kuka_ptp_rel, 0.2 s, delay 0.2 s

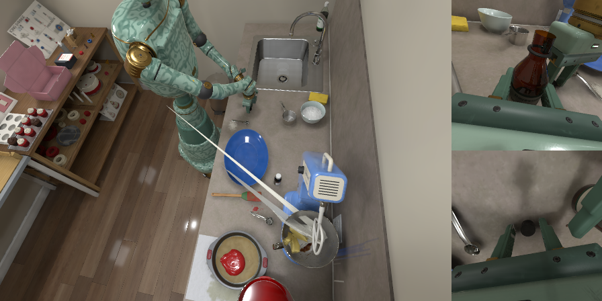R joints 54 -2 -90 41 84 -75 -100, 457 -21 924, 1 0 -100, 15 99 0, 44. L joints 8 14 -36 67 -31 19 -145, 467 64 962, 76 -62 -21, -63 -77 0, 44. Torso joints 573. Base. Camera 648 -927 2130, -20 43 -88, 97 22 -12

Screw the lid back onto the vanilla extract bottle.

L: GRIP(34.8)
